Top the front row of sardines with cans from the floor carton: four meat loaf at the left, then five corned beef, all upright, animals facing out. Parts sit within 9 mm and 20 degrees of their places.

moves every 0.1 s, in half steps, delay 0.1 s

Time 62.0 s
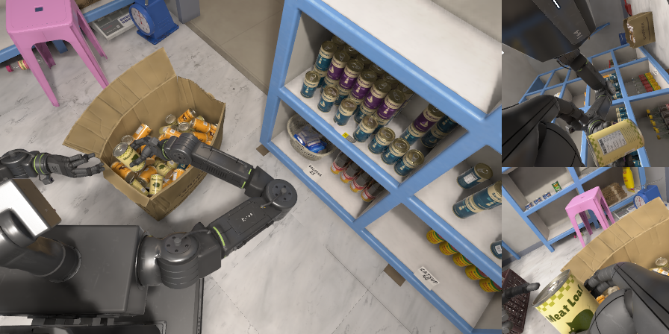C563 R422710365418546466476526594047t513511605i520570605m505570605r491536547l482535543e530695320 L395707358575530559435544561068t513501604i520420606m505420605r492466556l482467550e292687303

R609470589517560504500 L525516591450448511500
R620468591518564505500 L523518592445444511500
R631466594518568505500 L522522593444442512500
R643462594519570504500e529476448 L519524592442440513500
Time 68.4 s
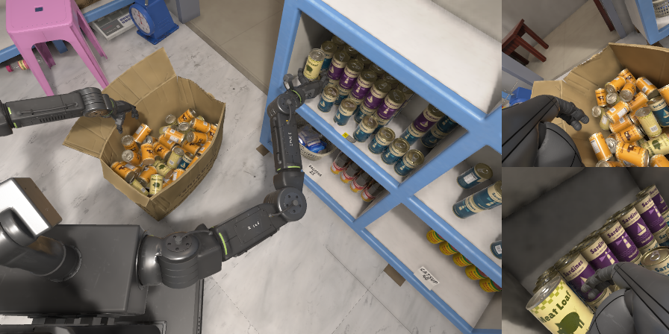C563 R556684428508517598600499492067t513500604i520579605m506579606r491534555l482533550e534693314 L403729405492599488460486410068t513501604i520420606m505420605r492466556l482467550e335663348

R366484439496470498500e533484441
R347478458493456497500t500499500e526478455
R342474483492442495500e515476479
R345470502490432495500
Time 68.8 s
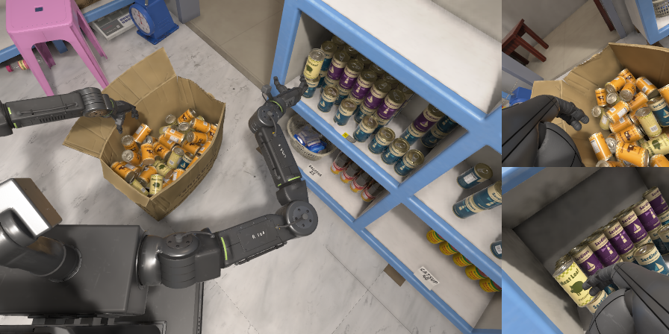C563 R532681420488520597599497513072t513497604i520582605m506582606r491534555l482533550e539690306 L403729405492599488460486410068t513501604i520420606m505420605r492466556l482467550e335664348

R344468512490424495500
R338466511490420495500
R336464503490418495500
R338464495491418494500
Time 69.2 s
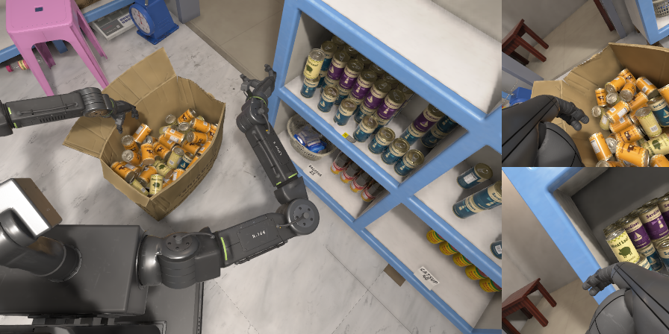C563 R504676422449527581584497554072t512497604i520582605m506582605r491534555l482533550e538688309 L403729405492599488460486410068t513501604i520420606m505420605r492466556l482467550e336664348

R347466487491422494500e488474534
R359466481492426495500e487476535
R376470477493434497500e483480537
R392474476493442497500e482488535
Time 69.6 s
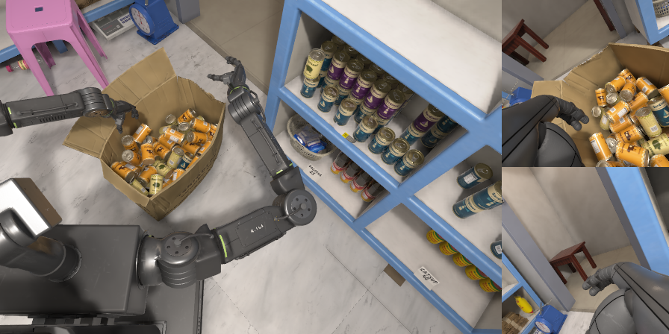C563 R479672419421533552554499584072t512497604i520582605m506582605r491534555l482533550e536684315 L403729405492599488460486410068t513501604i520420606m505420605r492466556l482467550e336664348

R426480481496460498500
hold
hold
hold
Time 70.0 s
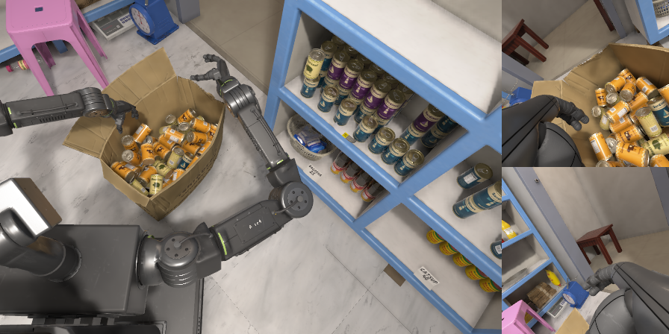C563 R470670416414534537539500592072t512497604i520582605m506582605r491534555l482533550e534683318 L403729405492599488460486410068t513501604i520420606m505420605r492466556l482467550e336663348

R497498499
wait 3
R499500498
hold
hold
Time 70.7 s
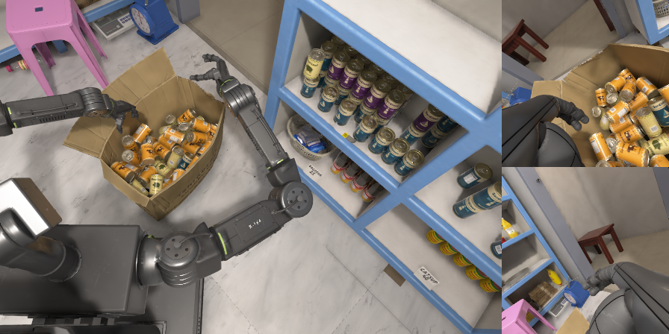C563 R470670416413534537539500592072t512497604i520582605m506582605r491534555l482533550e534683318 L403729405492599488460486410068t513501604i520420606m505420605r492466556l482467550e336663348

hold
B500500499
B500500489
B500500472
B500501455
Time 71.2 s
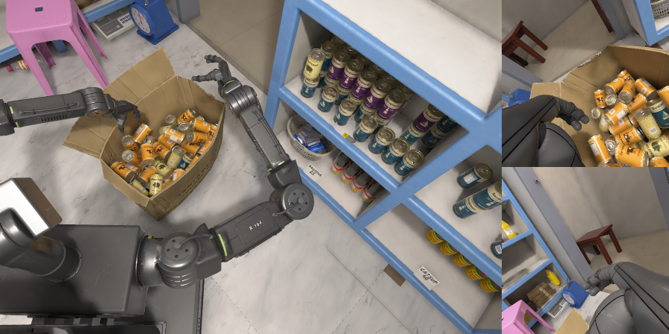C563 R475670414415534540542500591072t512497604i520582605m506582605r491534555l482533550e536683314 L408729405492599488456486411068t513501604i520420606m505420605r492466556l482467550e339664350

B500501445
B500500444
B500500453
B500500470
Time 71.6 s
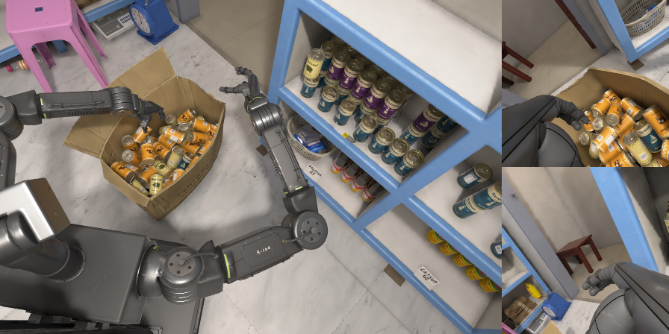C563 R498670403422534552555500583072t512497604i520582605m506582605r491534555l482533550e543683295 L430729404490599490443486419068t513501604i520420606m505420605r492466556l482467550e353663361

hold
hold
hold
hold
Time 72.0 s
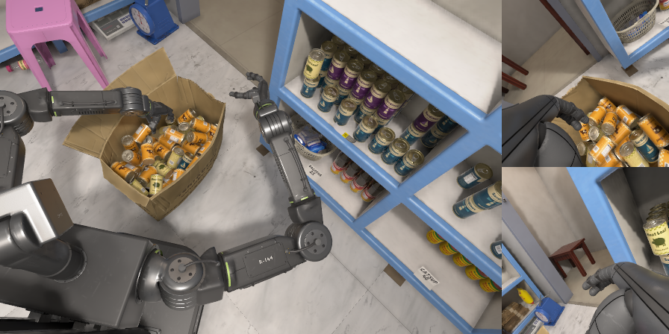C563 R501670402423534554557500582072t512497604i520582605m506582605r491534555l482533550e543683292 L433729404490599490442486420068t513501604i520420606m505420605r492466556l482467550e355663362

L491532487496516500500t500499500m500501500
L484566475488532500500t500497501
L475602461484550501500t500492501i500503500m500504500r500500498l500500499
L471620455481558500500t500499500i500499500m500501500r499500500l500499500
L464632447478566500500t500496500i500501500m500502500r500500499l500500499e481584496
